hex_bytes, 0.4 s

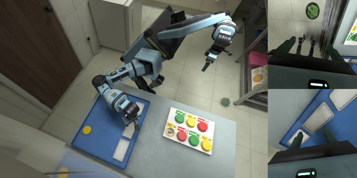R -18 917 281, 0 100 0, -82 0 -58, 68. L 502 755 640, 0 100 0, -52 0 -85, 110. Base. Camera 1009, 0 86 50, 100 0 0

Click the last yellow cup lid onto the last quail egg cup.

5C8C197FF7FC81482660F800800800800800800000800800800
